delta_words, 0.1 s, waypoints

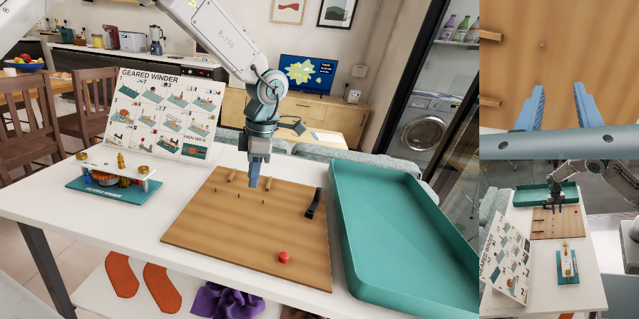R 62 304 493, 0 100 0, 1 0 -100, 33. Camera 406, 4 46 89, 100 -10 0

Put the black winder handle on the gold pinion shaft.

R right 64 down 10 near 8 ccw 23
